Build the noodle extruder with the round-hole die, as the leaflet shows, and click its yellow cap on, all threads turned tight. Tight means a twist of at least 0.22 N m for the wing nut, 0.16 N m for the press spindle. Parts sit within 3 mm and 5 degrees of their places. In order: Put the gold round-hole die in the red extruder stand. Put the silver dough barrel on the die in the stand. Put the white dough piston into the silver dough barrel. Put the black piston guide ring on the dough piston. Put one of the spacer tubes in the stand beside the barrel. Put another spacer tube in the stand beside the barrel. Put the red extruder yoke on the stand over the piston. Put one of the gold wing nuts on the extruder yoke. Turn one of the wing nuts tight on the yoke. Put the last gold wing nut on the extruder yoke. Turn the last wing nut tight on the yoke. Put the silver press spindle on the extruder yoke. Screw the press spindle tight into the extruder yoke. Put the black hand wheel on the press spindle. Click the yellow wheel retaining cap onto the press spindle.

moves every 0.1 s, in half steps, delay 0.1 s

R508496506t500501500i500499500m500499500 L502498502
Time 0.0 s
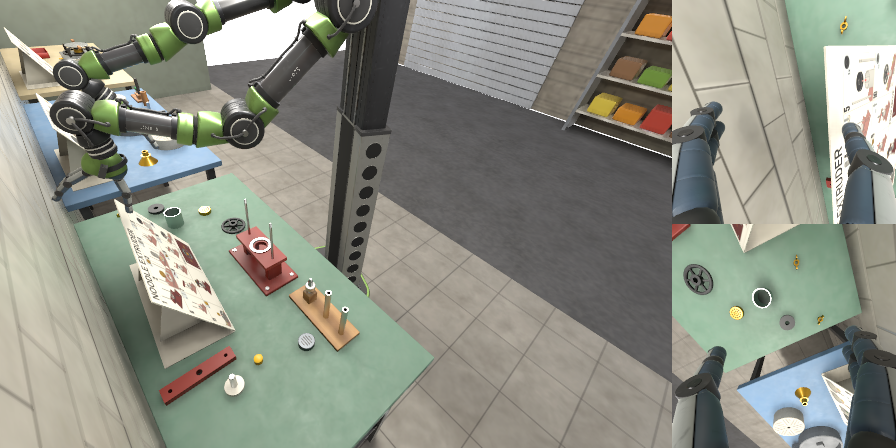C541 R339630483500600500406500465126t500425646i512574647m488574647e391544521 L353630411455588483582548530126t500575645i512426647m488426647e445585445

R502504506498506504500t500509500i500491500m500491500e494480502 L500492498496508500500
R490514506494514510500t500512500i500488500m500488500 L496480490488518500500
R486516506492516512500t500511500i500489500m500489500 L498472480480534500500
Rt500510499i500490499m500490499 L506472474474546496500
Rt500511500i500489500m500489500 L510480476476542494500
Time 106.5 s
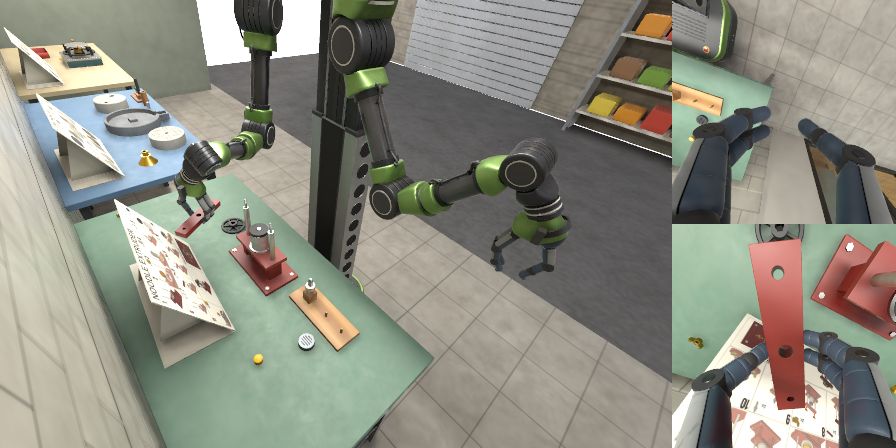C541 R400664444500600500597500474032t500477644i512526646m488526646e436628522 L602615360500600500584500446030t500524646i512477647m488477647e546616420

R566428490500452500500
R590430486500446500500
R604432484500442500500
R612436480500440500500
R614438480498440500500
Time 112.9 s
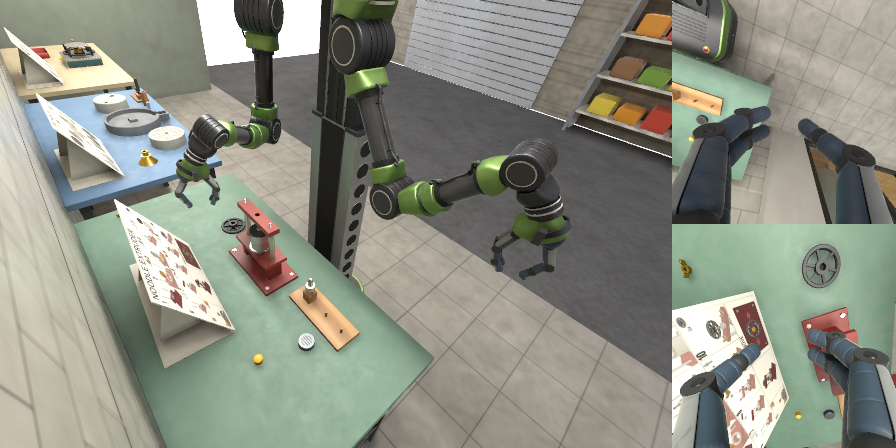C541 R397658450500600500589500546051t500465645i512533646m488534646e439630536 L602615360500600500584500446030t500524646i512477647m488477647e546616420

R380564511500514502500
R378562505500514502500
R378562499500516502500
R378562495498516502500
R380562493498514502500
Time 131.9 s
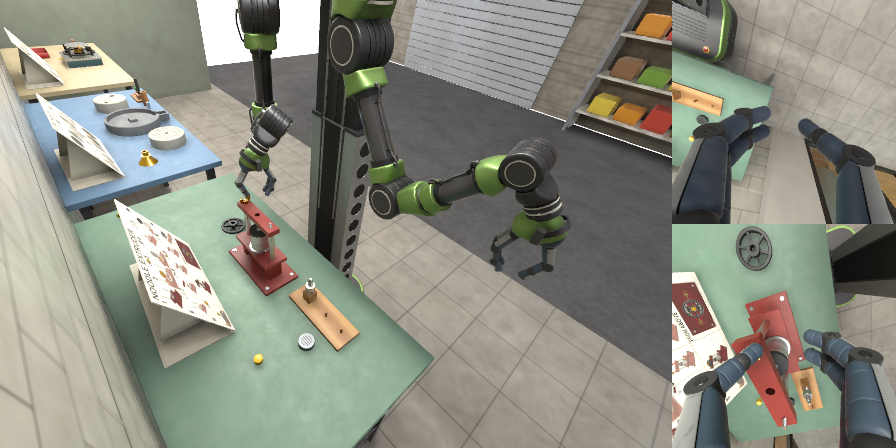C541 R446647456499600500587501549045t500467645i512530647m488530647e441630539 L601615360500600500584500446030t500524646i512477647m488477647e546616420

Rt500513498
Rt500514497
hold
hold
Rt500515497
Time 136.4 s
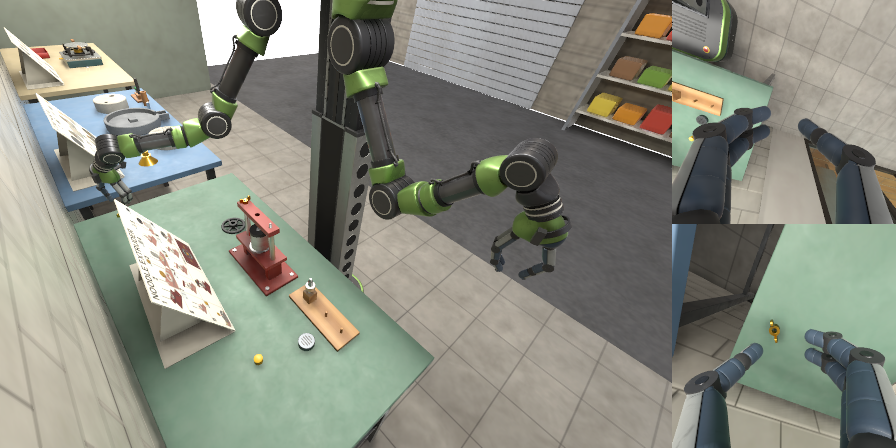C541 R304692487501600500596499474046t500468646i512531647m488530647e397616519 L602615360500600500584500446030t500524646i512477647m488477647e546616420

hold
R498500502
R500498502500500500500
hold
hold
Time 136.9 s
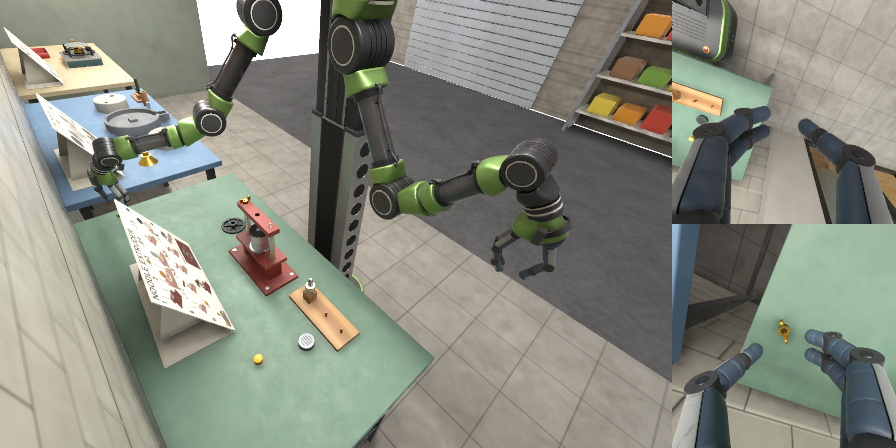C541 R302692487500600500596500472046t500468646i512531647m488530647e395615518 L602615360500600500584500446030t500524646i512477647m488477647e546616420

R500520502t500505500i500495500m500494500
R498540502
R498556502t500505500i500495500
R498558502t500506500i500495500m500494500
R498550502t500505500i500495500m500494500
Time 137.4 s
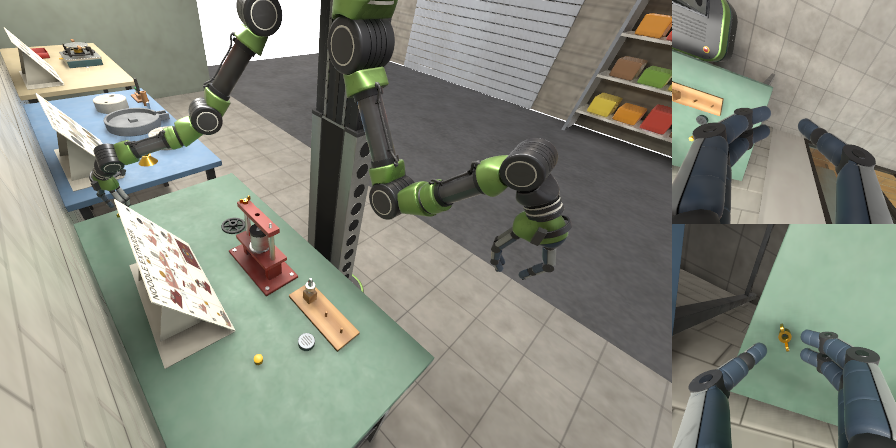C541 R302701487501600500596500472034t500474646i512526647m488524647e391613516 L602615360500600500584500446030t500524646i512477647m488477647e546616420

R500540502t500505500i500495500m500494500
R502524502t500506500i500495500m500494500
R502510502t500505500i500495500m500494500
Rt500505500i500495500m500494500
Rt500505500i500495500m500494500
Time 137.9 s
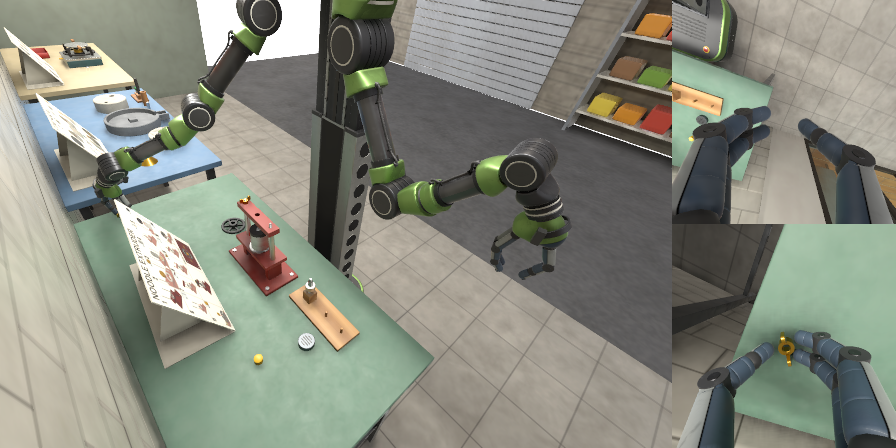C541 R302706487500600500596500472019t500481646i512518647m488516647e388610515 L602615360500600500584500446030t500524646i512477647m488477647e546616420

Rt500505500i500495500m500494500
Rt500505500i500495500m500494500
Rt500503500i500495500m500497500
Rt500500499i500495500m500499499
Rt500503499i500499500m500496499
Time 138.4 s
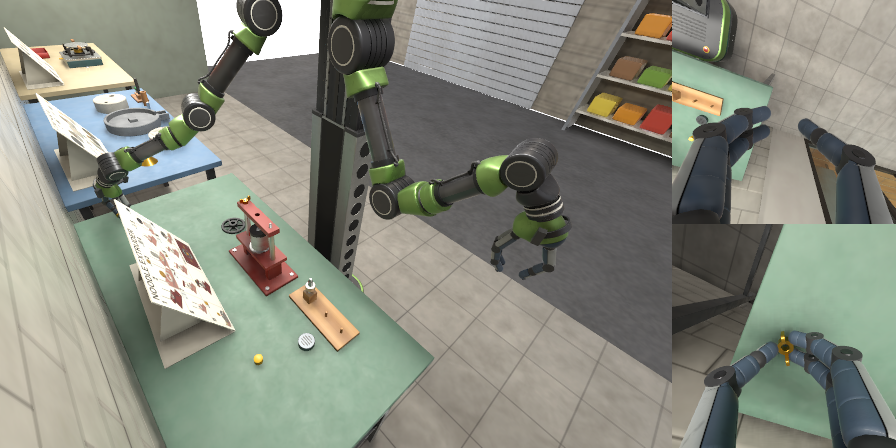C541 R302706487500600500596500472010t500485646i512513647m488512648e388610515 L602615360500600500584500446030t500524646i512477647m488477647e546616420

Rt500507497i500497498m500494497
Rt500511496i500495497m500491497
Rt500512496i500493497m500490497
Rm500491497
Rt500510496
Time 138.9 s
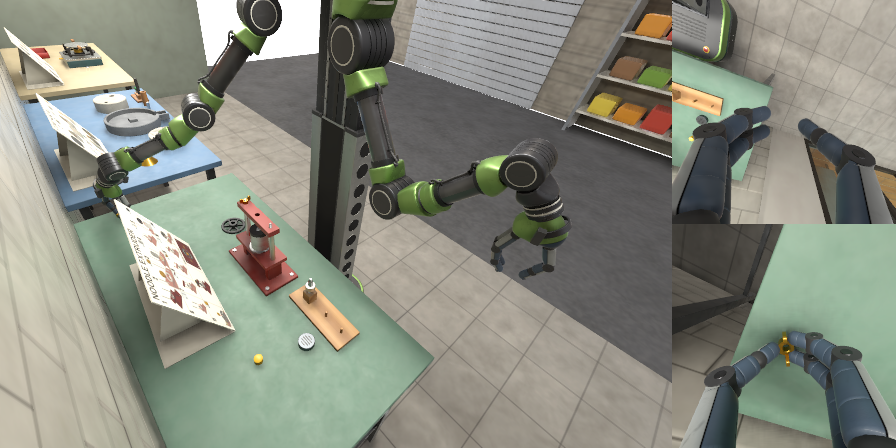C541 R302706487500600500596500472008t500487645i512513647m488511647e388610515 L602615360500600500584500446030t500524646i512477647m488477647e546616420

R500490502i500492497e498490498 L500488502e500490500
R500474502e498474498 L500474502e500476500
R500456502e502462500 L500454502e500458498
R502440504e508458502 L502442504e502448496
R502436504e508454502 L502438504e502446496
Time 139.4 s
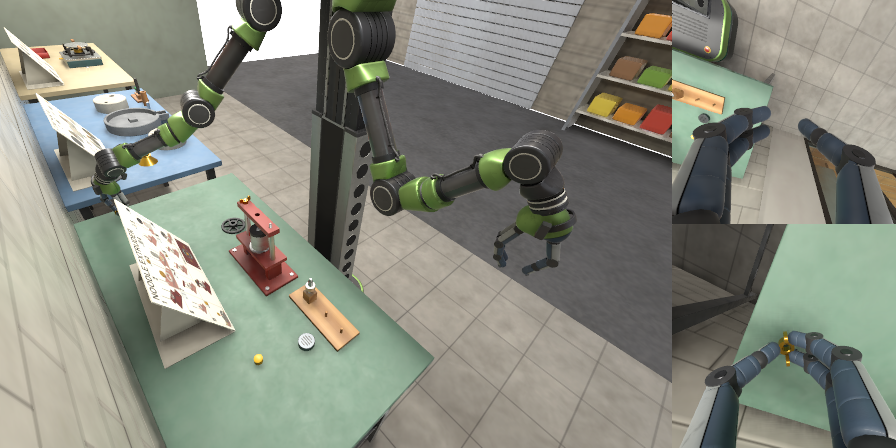C541 R302700487500600500596500472007t500487645i512513647m488511647e389605515 L602609360500600500584500446030t500524646i512477647m488477647e546611420

R500440502e502450500 L502442504e502446498
R500446502e498448498 L500446504e500448498
R500450502e496448498 L500448502e498450500
R500456502e494444496 L500454502e496452502
R500470502e488446494 L500468502e494460506
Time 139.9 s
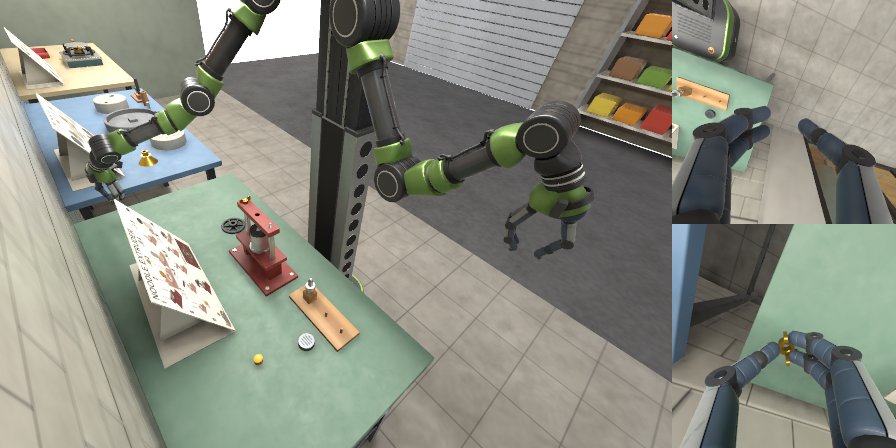C541 R302688487500600500596500472007t500487645i512513647m488511647e389594515 L602597360500600500584500446030t500524646i512477647m488477647e547599419

Re490464494
hold
hold
hold
hold
R522490494500494500500
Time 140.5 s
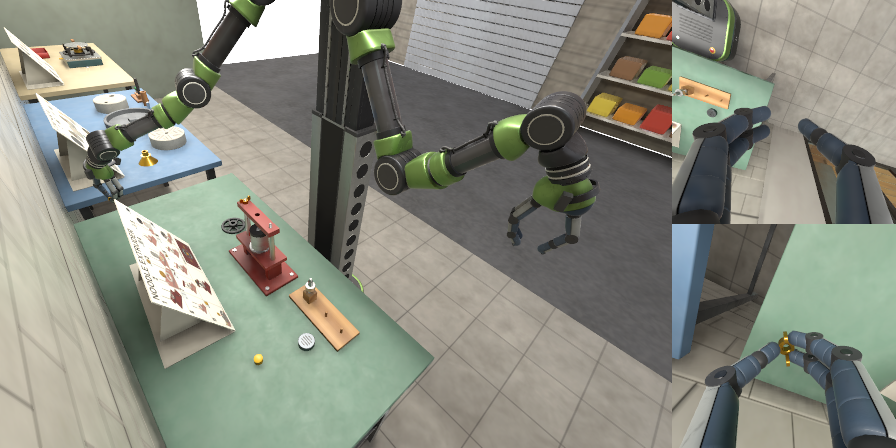C541 R302686487500600500596500472007t500487645i512513647m488511647e388590515 L602595360500600500584500446030t500524646i512477647m488477647e546596420

R546482484500486500500
R576476472500478500500
R594468464500474500500
R606464458500470500500t500508497m500490496
R612462454500466500500
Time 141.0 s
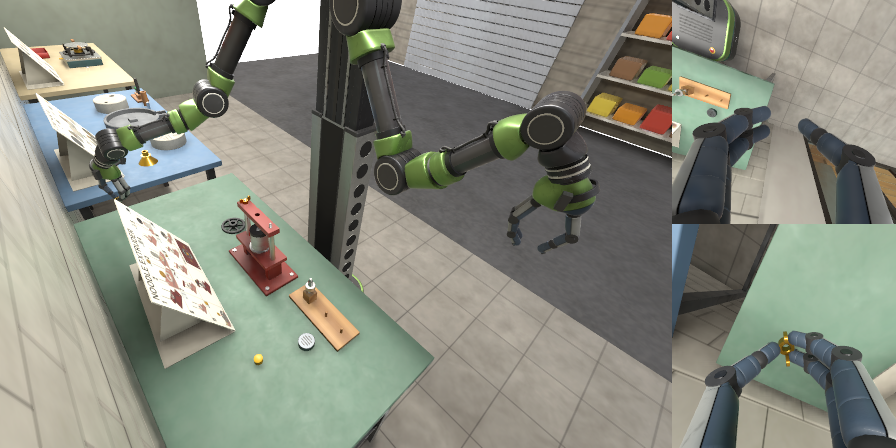C541 R315682482500600501599500485007t500487645i512513647m488511647e407602520 L602595360500600500584500446030t500524646i512477647m488477647e546596420

R616462452500464500500
R616462452498464500500
R616462452498464498500
R616462452498464498500
R618462452500466498500
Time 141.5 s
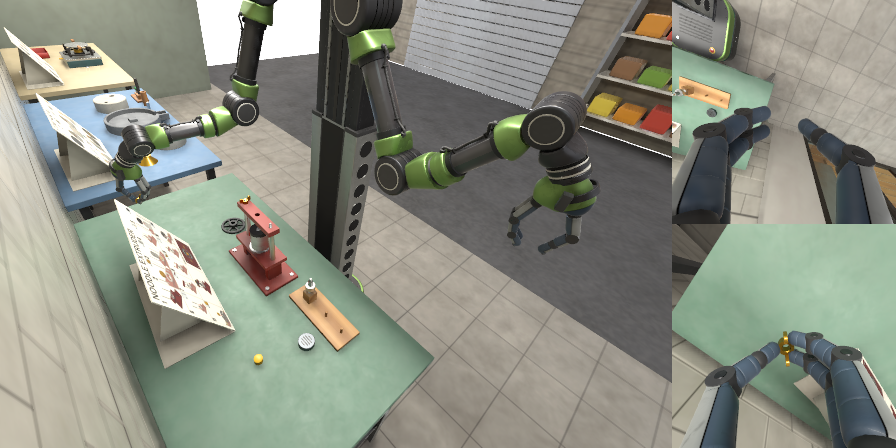C541 R340674471499600500599501512007t500487645i512513647m488510647e427608528 L602595360500600500584500446030t500524646i512477647m488477647e546596420

R618462454500466498500
R616462452500466498500
R616462452500464498500
R616462452498464498500
R616462452498464498500
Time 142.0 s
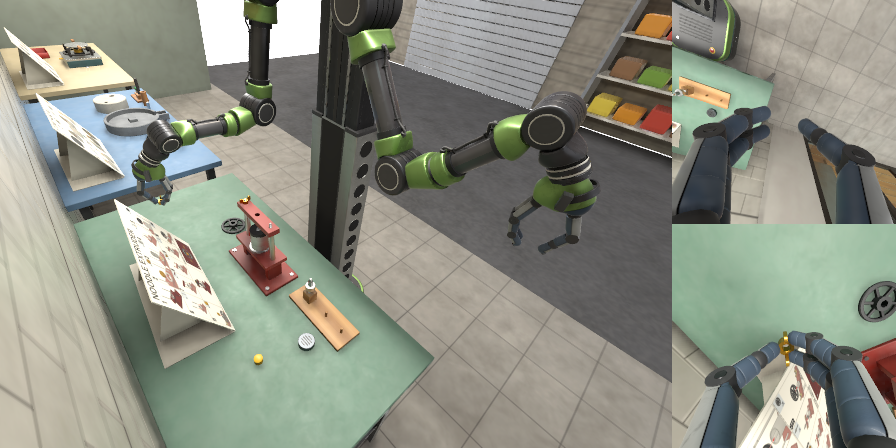C541 R366665460499600501593500537007t500487645i512513647m488510647e437610535 L602595360500600500584500446030t500524646i512477647m488477647e546597420

R616462454500464498500
R616462452500464498500
R616462452500466498500
R616462452498466498500
R618462452498466498500
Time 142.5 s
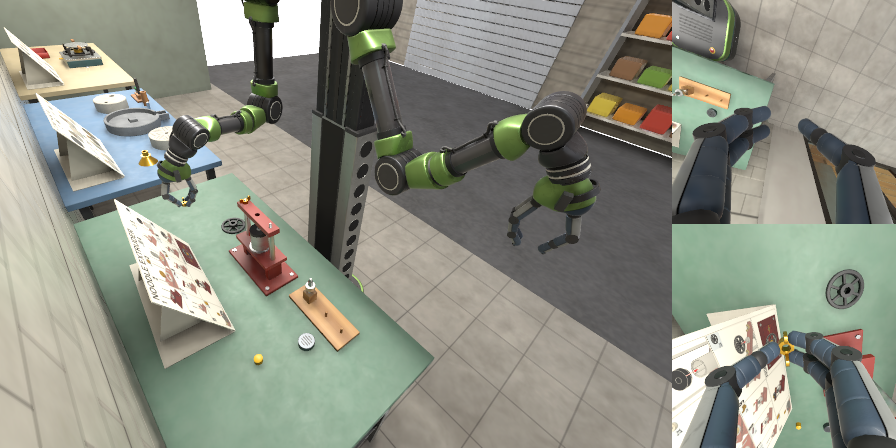C541 R391657450499600501580500561007t500487645i512513647m488510647e441610539 L602595360500600500584500446030t500524646i512477647m488477647e546597420

R618462452500464498500
R618462452500464498500
R616462450500464498500
R616462450500466498500
R618462450500466498500
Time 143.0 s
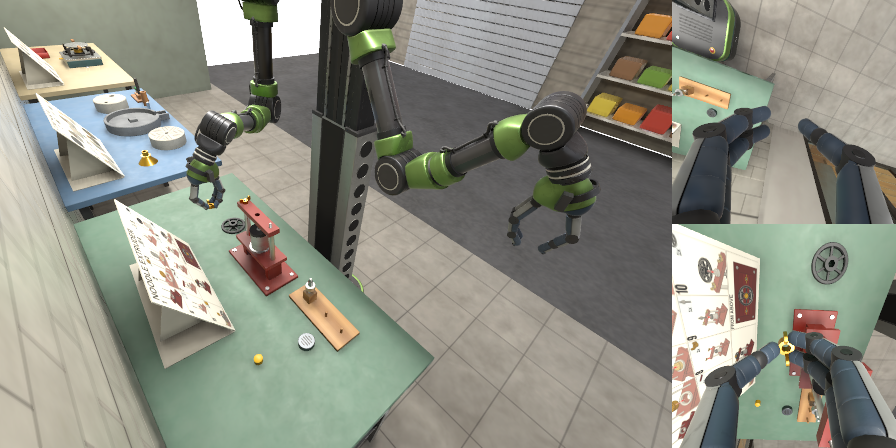C541 R417649439499600501560500580007t500487645i512513647m488510647e440610536 L602595360500600500584500446030t500524646i512477647m488477647e546597420

R618460452498466498500
R618462452498464498500
R616462452500464498500
R616466452500464498500
R614476454500466498500
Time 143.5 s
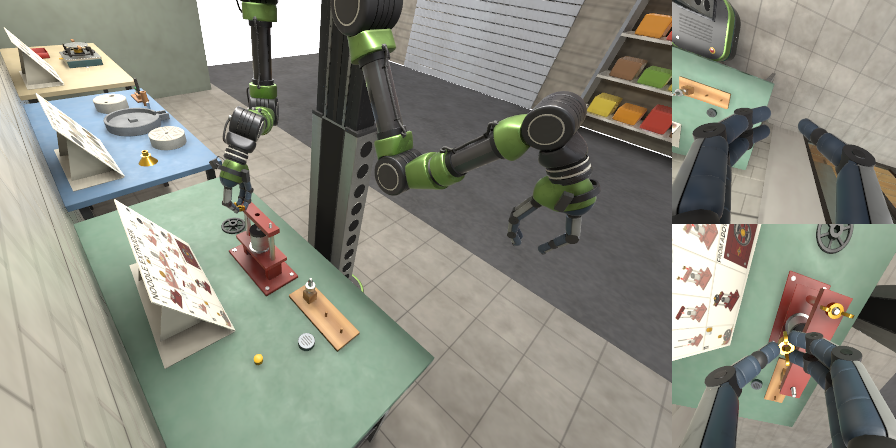C541 R443641428499600500537500593007t500487645i512513647m488510647e442609526 L602595360500600500584500446030t500524646i512477647m488477647e546597420

R606492458500470498500
R578514470500476498500
R550530482500482498500
R524528494
hold
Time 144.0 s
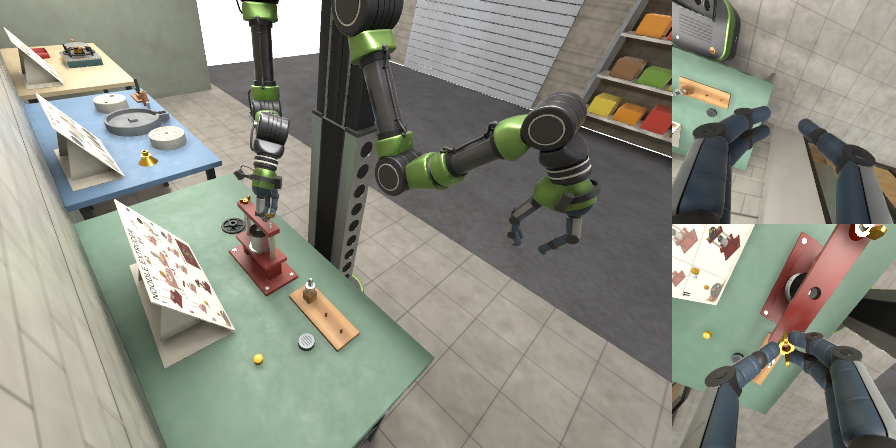C541 R461642421499600501518499598007t500487645i512513647m488510647e445608519 L602595360500600500584500446030t500524646i512477647m488477647e546597420

R502504502498498500500
hold
hold
hold
R498502504
R498506506i500491496 L500498504
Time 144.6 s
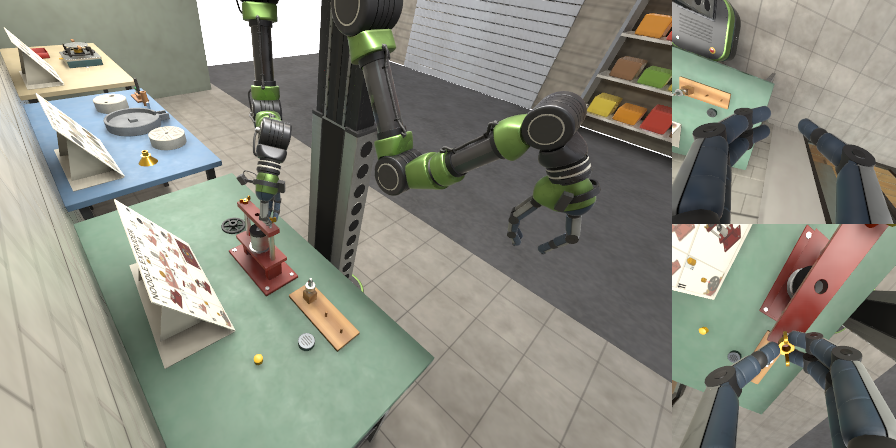C541 R462643420500600500517500599007t500487645i512513647m488510647e445608520 L602595360500600500584500446030t500524646i512477647m488477647e546597420

R498510506
R498512504
R500512502
R500510502
R500508502498500500500
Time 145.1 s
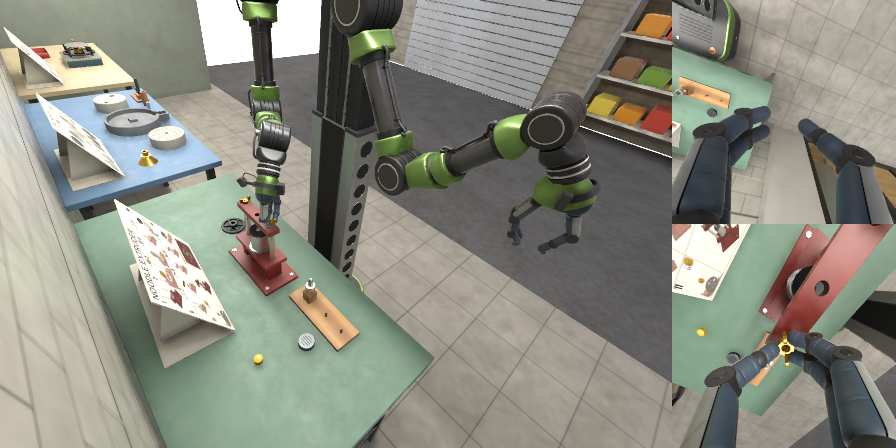C541 R462646421500600500517500599007t500487645i512512646m488510647e445608520 L602595360500600500584500446030t500524646i512477647m488477647e546597420

hold
hold
hold
Rt500506498i500495498m500494497
Rt500501500i500499500m500499500
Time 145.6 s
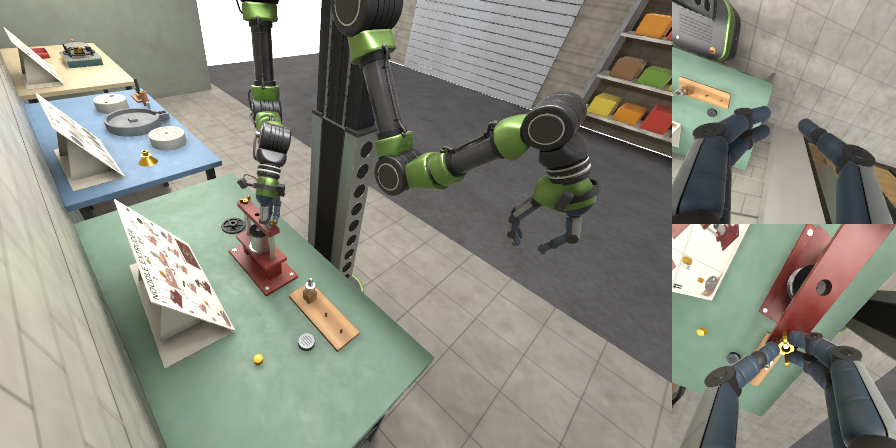C541 R462647421500600500517500599007t500487645i512512646m488510647e445608521 L602595360500600500584500446030t500524646i512477647m488477647e546597420

Rt500499500i500501500m500501500
Rt500498500i500502500m500502500
Rt500497500i500503500m500503500
Rt500495500i500505500m500507500
Rt500487500i500515500m500517499
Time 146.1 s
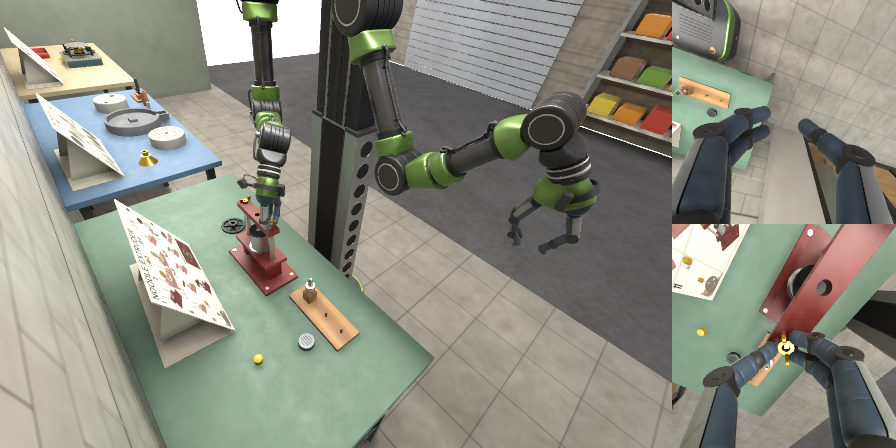C541 R462647421500600500517500599014t500484646i512515646m488513647e445608521 L602595360500600500584500446030t500524646i512477647m488477647e546597420

Rt500486499m500521498
Rm500513499
Rm500505500
Rt500498500
hold
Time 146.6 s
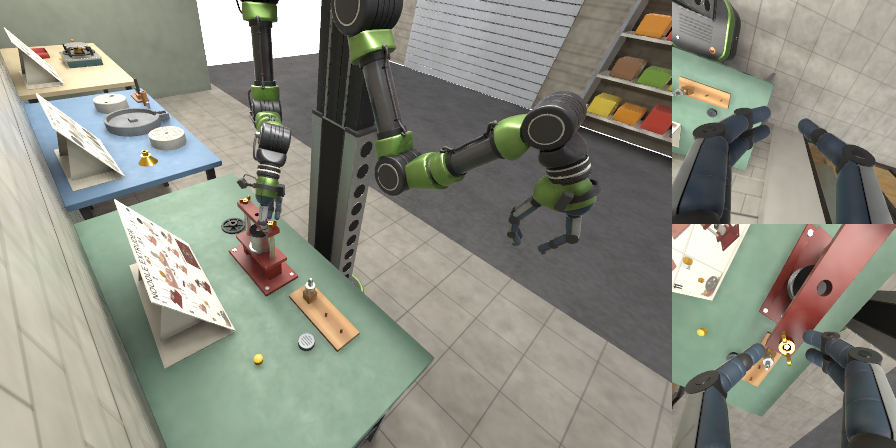C541 R462647421500600500517501599044t500469645i512530646m488531647e445608521 L602595360500600500584500446030t500524646i512477647m488477647e546597420

R500498508
R502496520
R504494530500500498500
hold
R502498514
hold
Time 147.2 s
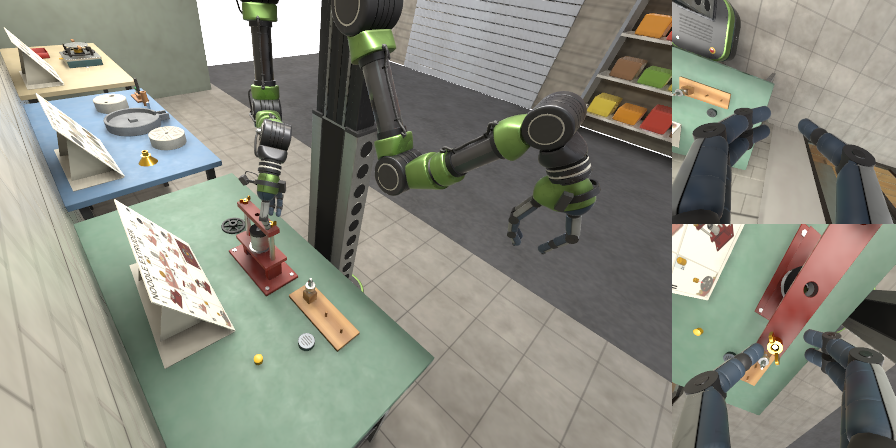C541 R462646424501600499517500599044t500469645i512530646m488530647e444609524 L602595360500600500584500446030t500524646i512477647m488477647e546597420

hold
hold
R486498510502500502500
R476498520
R474500532
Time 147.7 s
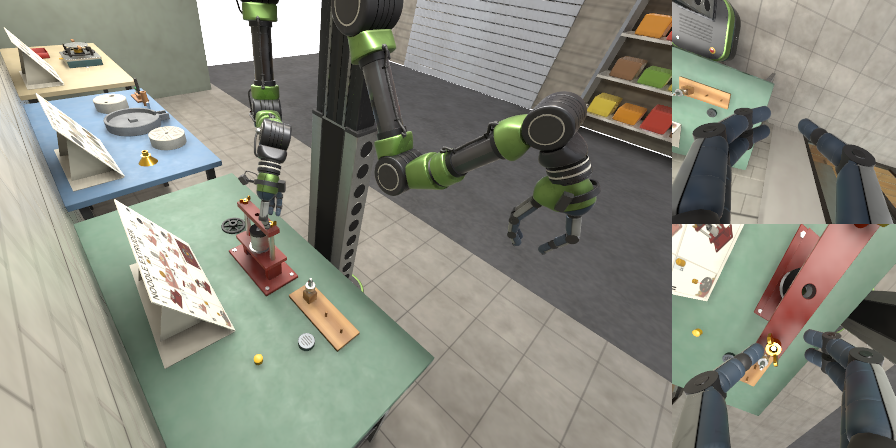C541 R460646425500600500517500599044t500469645i512530646m488530647e444609525 L602595360500600500584500446030t500524646i512477647m488477647e546597420

R482500540
R496498542
R510500544
R524500536t500503500
R536500526
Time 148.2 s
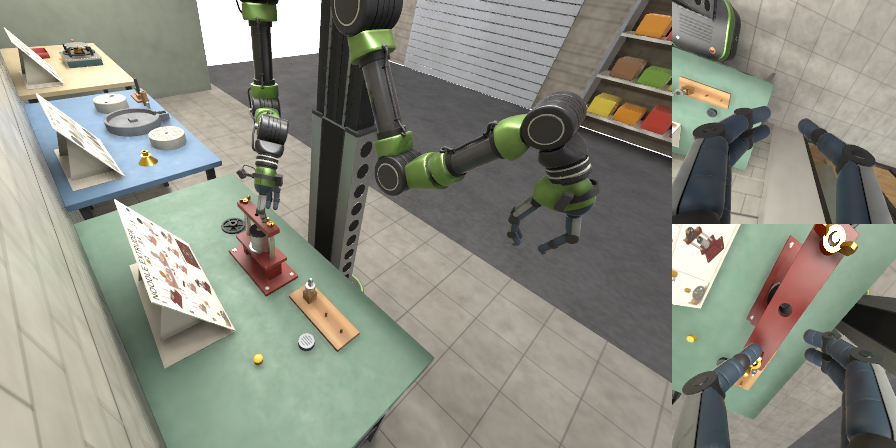C541 R460646433500600500517500599046t500467646i512530646m488530647e442610532 L602595360500600500584500446030t500524646i512477647m488477647e546597420

R542500510t500504500
R542500496
R536500480t500503500
R526498468t500501500
R510498462
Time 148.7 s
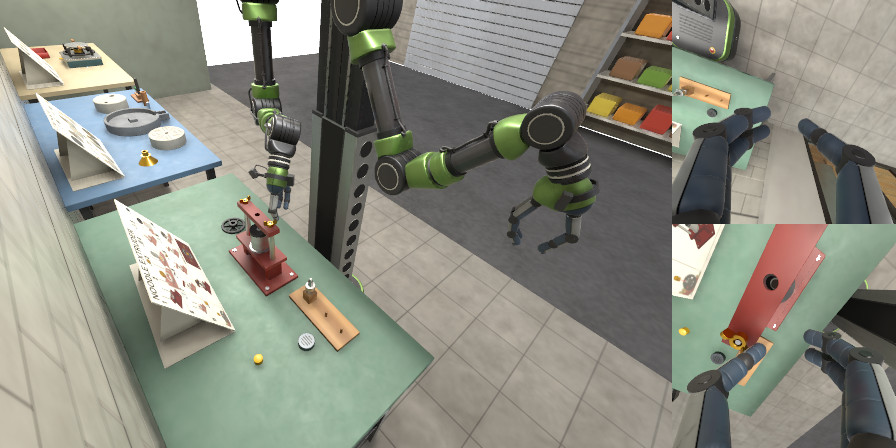C541 R468646432499600501517499598040t500473645i512530646m488530647e444609529 L602595360500600500584500446030t500524646i512477647m488477647e546597420

R496500460t500497500
R480500466
R468500474t500495500
R460500490t500495501
R456500502t500495501
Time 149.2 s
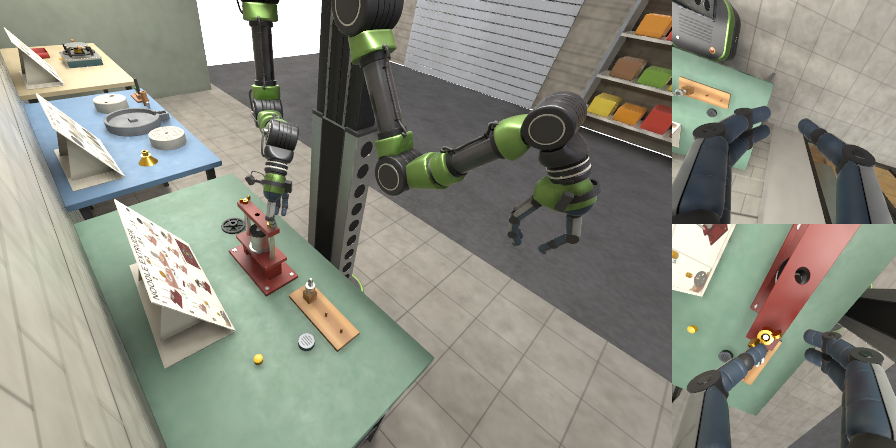C541 R464646425500600501517499599042t500471645i512530646m488530647e445609524 L602595360500600500584500446030t500524646i512477647m488477647e546597420

R460500518t500496501
R468500532t500497500
R482500542
R496498544t500501500
R512500542t500503500
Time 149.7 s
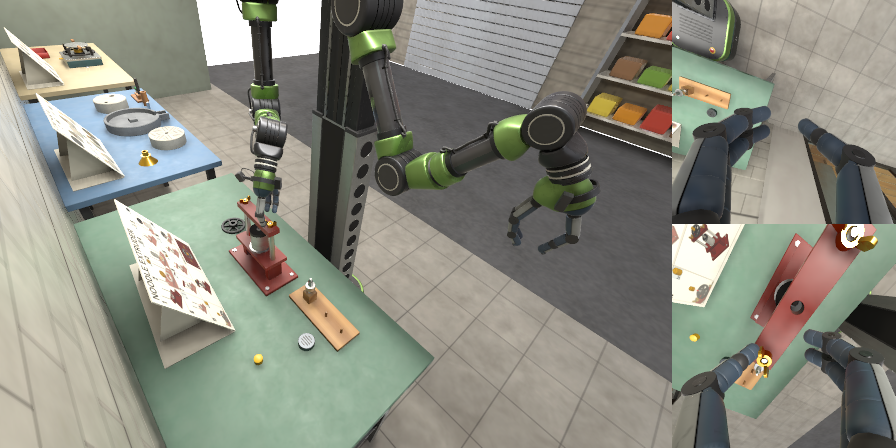C541 R458646430500600500517500599049t500464646i512530646m488530647e443610530 L602595360500600500584500446030t500524646i512477647m488477647e546597420

R524500536t500505499
R536500524t500506499
R542500510t500507499
R542500494t500506499
R536498480
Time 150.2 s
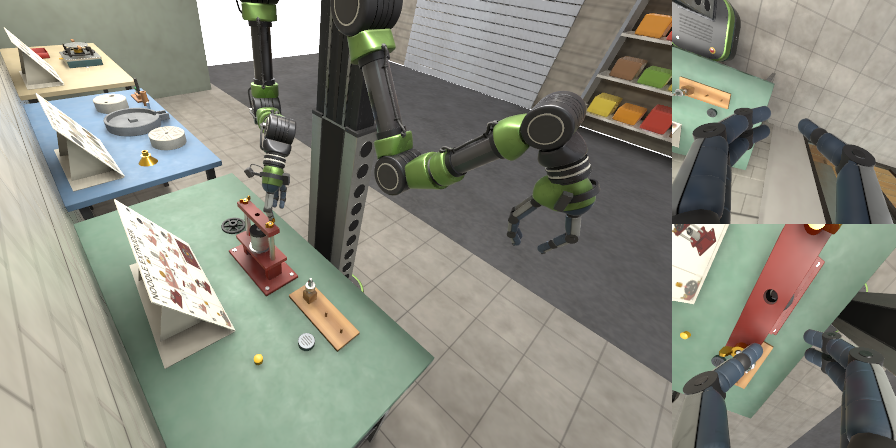C541 R465647434499600500517500598043t500470645i512530646m488530647e443610532 L602595360500600500584500446030t500524646i512477647m488477647e546597420

R524498468t500502500
R512498462
R494500460t500498501
R480500466t500496501
R466500476t500494501
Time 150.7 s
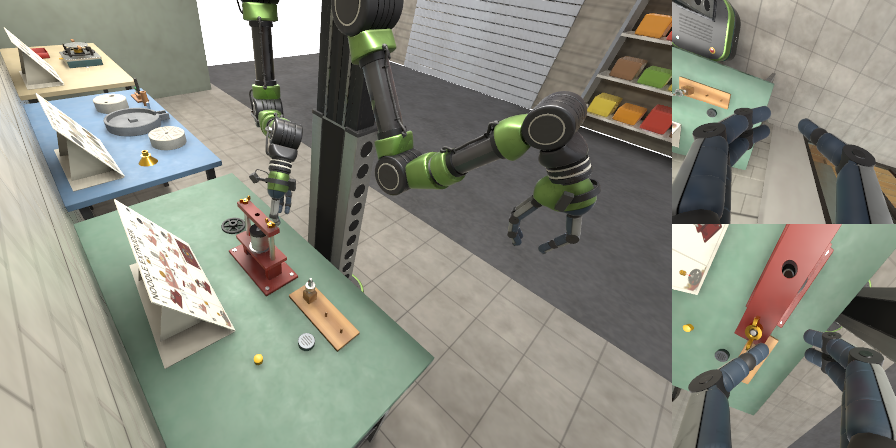C541 R467647426500600501517499599039t500474645i512530646m488530647e445609524 L602595360500600500584500446030t500524646i512477647m488477647e546597420

R460500488t500493501
R458498504
R460498518t500495501
R468498534
R480500542
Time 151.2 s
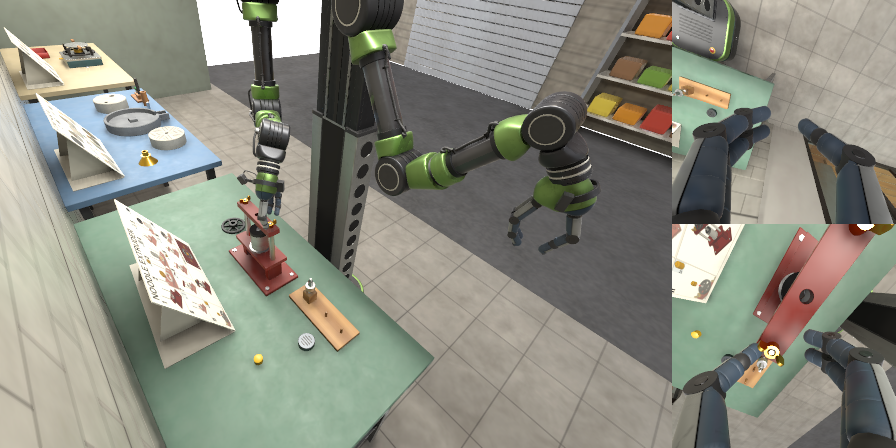C541 R459647427500600501517500599048t500465646i512530646m488530647e443609527 L602595360500600500584500446030t500524646i512477647m488477647e546597420

R498500546t500501500
R512500542t500503500
R526500534t500505499
R536498524t500506499
R542500508t500507499
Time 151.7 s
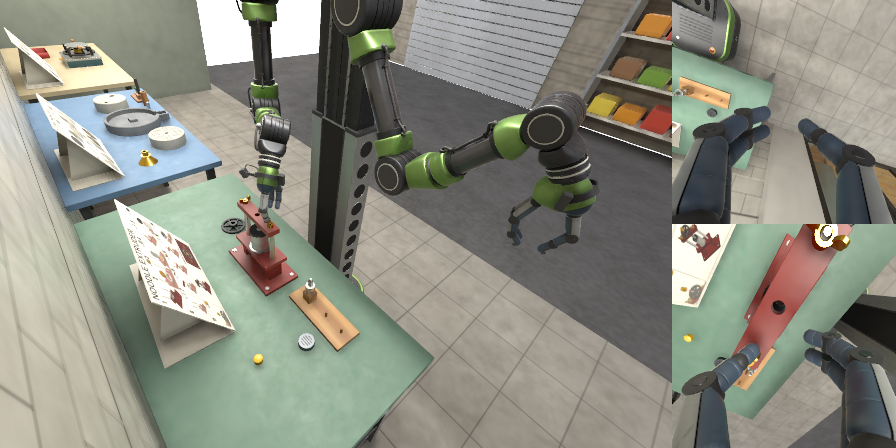C541 R461647434500600500517500599047t500466646i512530646m488530647e442610533 L602595360500600500584500446030t500524646i512477647m488477647e546597420

R542500494
R536498478t500504500
R526498468
R508498462t500499500
R494500460t500497500
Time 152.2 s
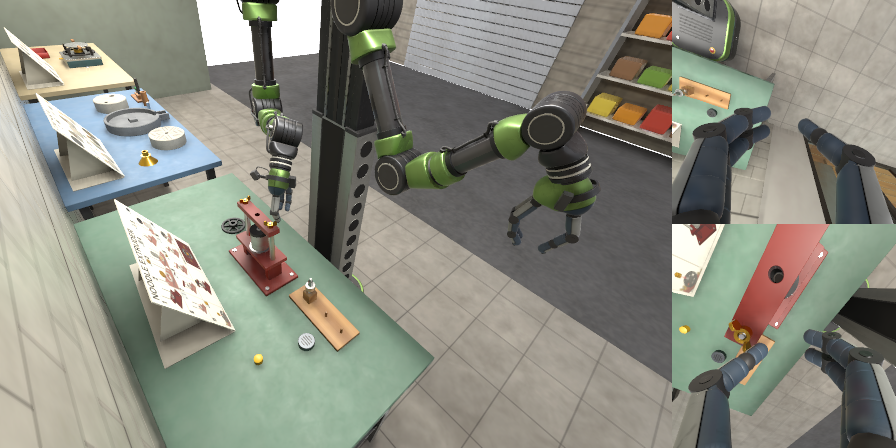C541 R468647430499600501517499599039t500474645i512530646m488530647e445609527 L602595360500600500584500446030t500524646i512477647m488477647e546597420

R476500466t500496500
R466500476t500494501
R458500492t500494501
R456498504t500494501
R462498520
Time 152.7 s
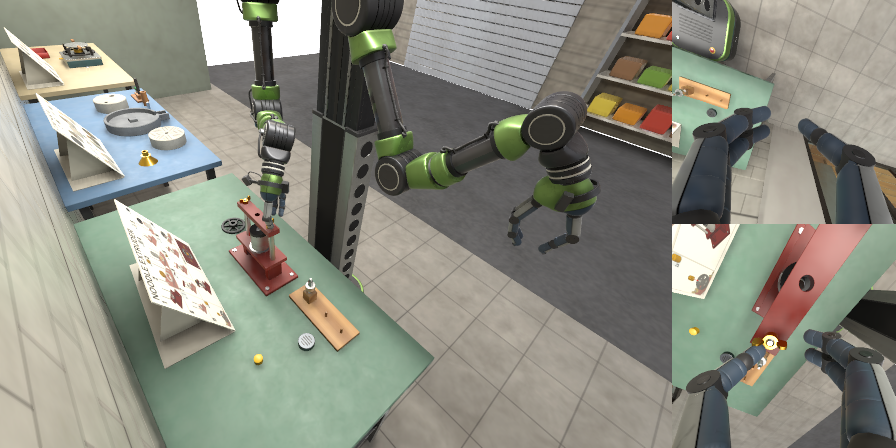C541 R462647425500600501517499599044t500469646i512530646m488530647e444609524 L602595360500600500584500446030t500524646i512477647m488477647e546597420

R470498534t500497500
R484500544
R498500546t500501500
R514500542t500504500
R528500534t500505500
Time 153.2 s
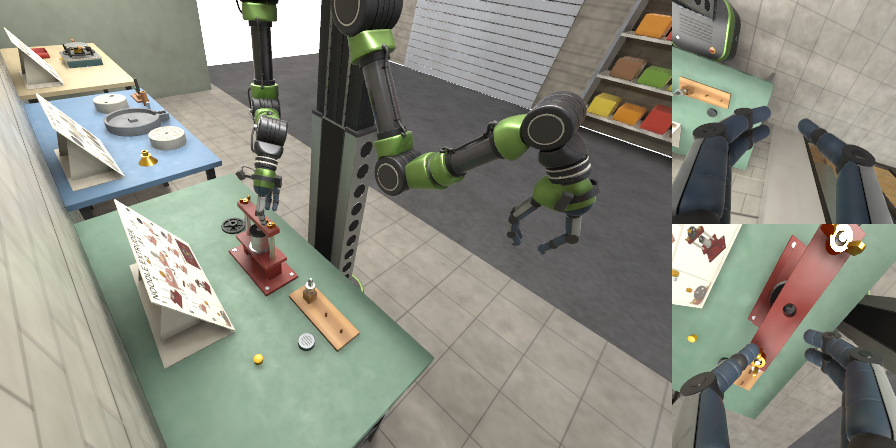C541 R459647432500600500517500599049t500463646i512530646m488530647e442610532 L602595360500600500584500446030t500524646i512477647m488477647e546597420

R538498520t500506499
R542498508t500506499
R540498492t500506499
R534500478
R522500466
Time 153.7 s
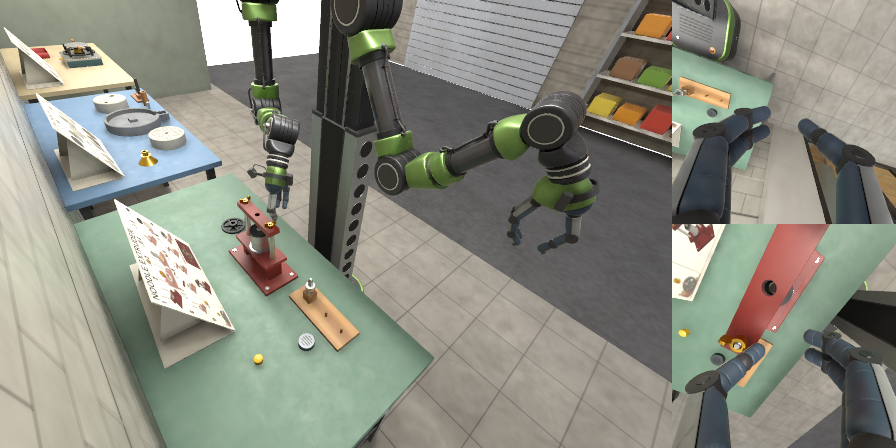C541 R467647433500600501517500598040t500472645i512530646m488530647e444610530 L602595360500600500584500446030t500524646i512477647m488477647e546597420

R508500460
R492498460t500497501
R476500466t500496501
R464500478t500494501
R458500492t500494501
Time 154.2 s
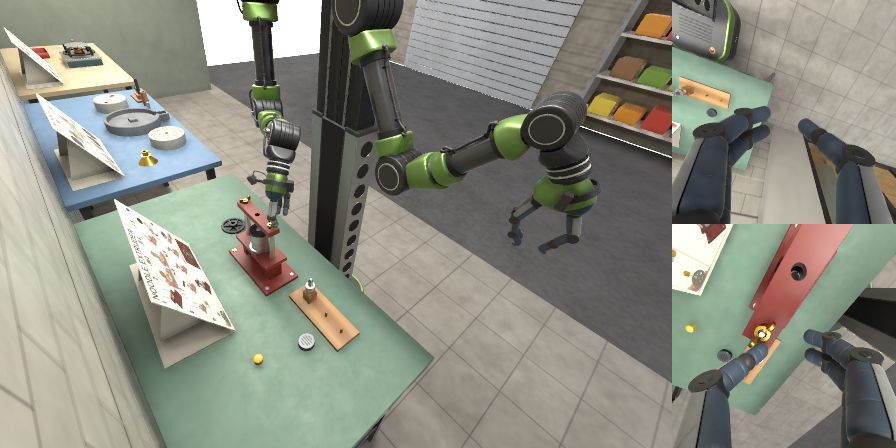C541 R465647425500600501517499599040t500473645i512530646m488530647e445609524 L602595360500600500584500446030t500524646i512477647m488477647e546597420

R458498506t500494501
R464498520t500495501
R474500532
R484500538
R494498532t500502500
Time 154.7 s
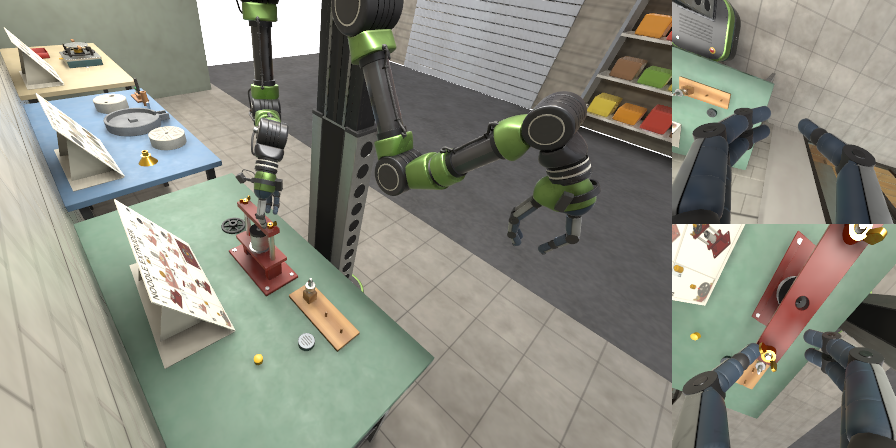C541 R459647428500600500517500599049t500464646i512530646m488530647e443609528 L602595360500600500584500446030t500524646i512477647m488477647e546597420

R500500526
R504500518t500505499
R506500514t500506499
Rt500508498
Rt500509498
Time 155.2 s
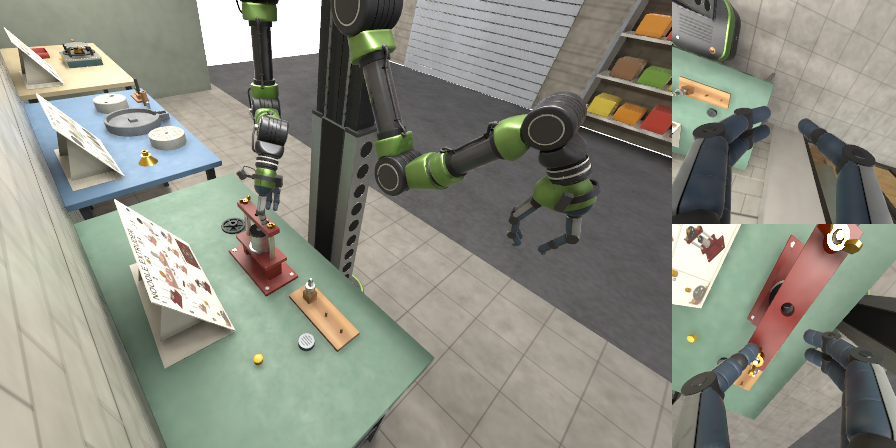C541 R459647431500600500517500599050t500463646i512530646m488530647e443610531 L602595360500600500584500446030t500524646i512477647m488477647e546597420

Rt500510498
Rt500510498
Rt500511498
hold
Rt500511498
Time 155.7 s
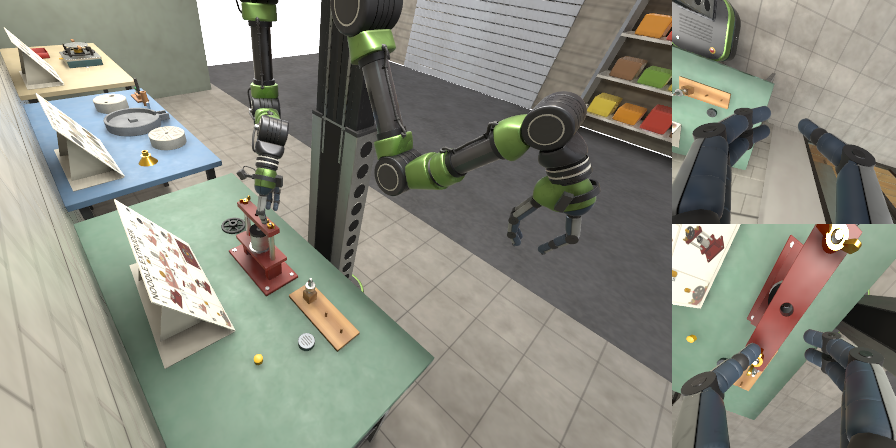C541 R459647431500600500517500598047t500466645i512530646m488530647e443610531 L602595360500600500584500446030t500524646i512477647m488477647e546597420

Rt500511498
R504498510t500511498
R508498514t500511498
R512498516t500511499
R516498514
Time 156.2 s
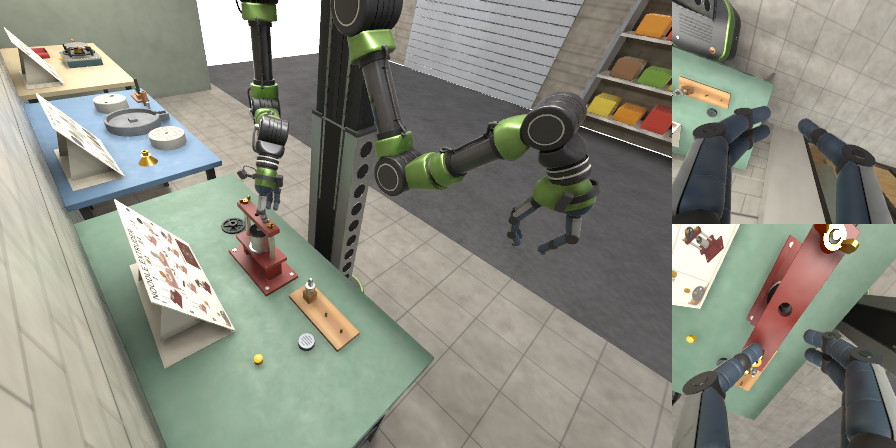C541 R459647432499600500518500598046t500467645i512530646m488530647e442610532 L602595360500600500584500446030t500524646i512477647m488477647e546597420

R514498514t500512498
R512500512
Rt500513498
hold
Rt500514497
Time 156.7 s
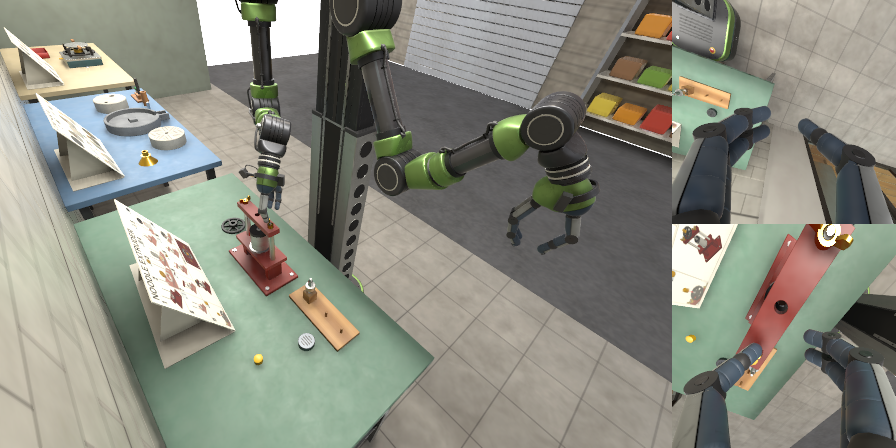C541 R460647433499600500518500598046t500467646i512530646m488530647e442610532 L602595360500600500584500446030t500524646i512477647m488477647e546597420

hold
R512500510t500515497
R514500510
R518500510
R520500512t500516496
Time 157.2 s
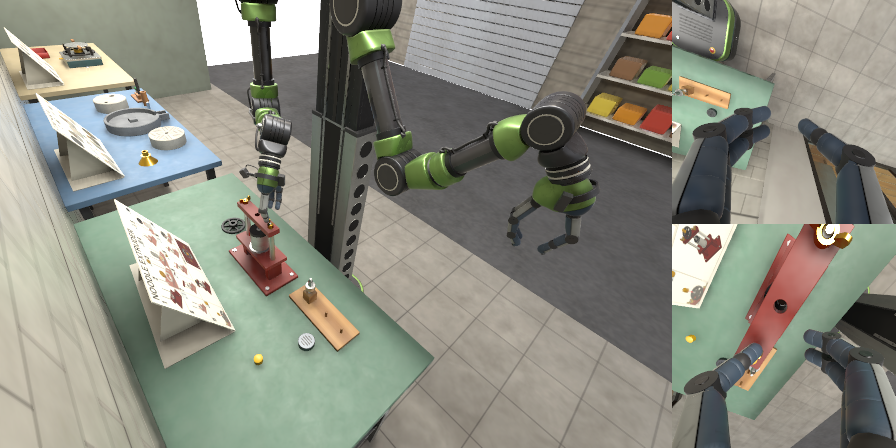C541 R460647433499600500518500598046t500467646i512530646m488530647e443610532 L602595360500600500584500446030t500524646i512477647m488477647e546597420

hold
R518500510
Rt500516496
Rt500517496
hold
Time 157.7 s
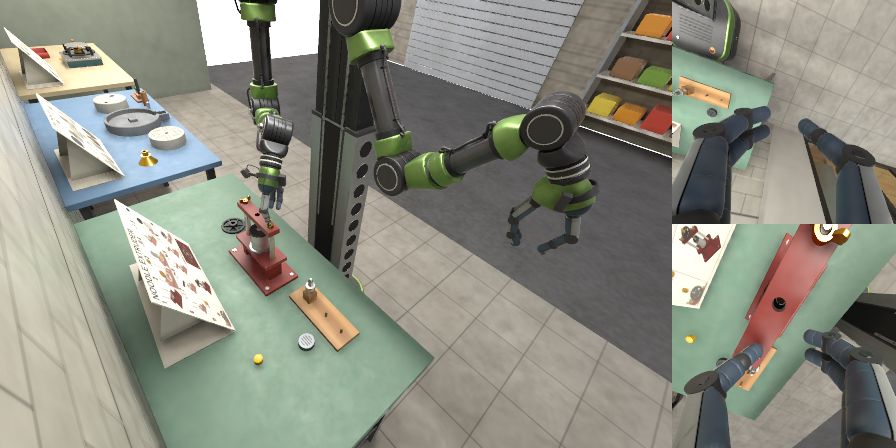C541 R461647433499600500519500598045t500468646i512530646m488530647e443610532 L601595360500600500584500446030t500524646i512477647m488477647e546597420

hold
R506498506
R498494504
R494482502t500517495
R494470498t500513496
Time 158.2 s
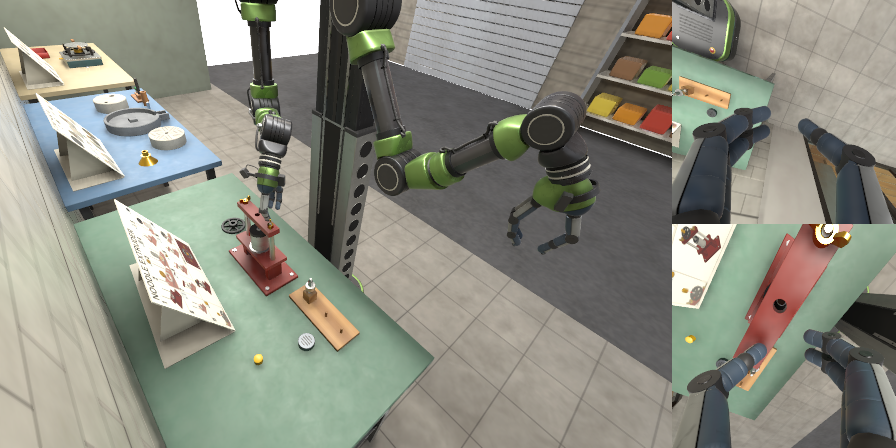C541 R460646433499600501518499598032t500480643i512530646m488530647e443610532 L602595360500600500584500446030t500524646i512477647m488477647e546597420

R494474496t500496501
Rt500487504
Rt500486504
hold
hold
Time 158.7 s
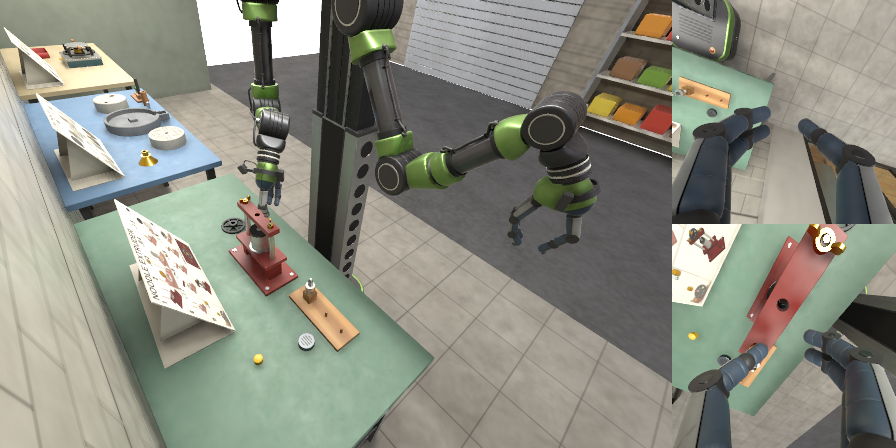C541 R460643432500600501517499599042t500471645i512530646m488530647e443610530 L602595360500600500584500446030t500524646i512477647m488477647e546597420

R504480498500498500500t500495500i500504500m500503500
R512464490500496500500t500491500i500508500m500507500
R534470470500490500500t500492500
R554492450500488500500
R568520434500484500500
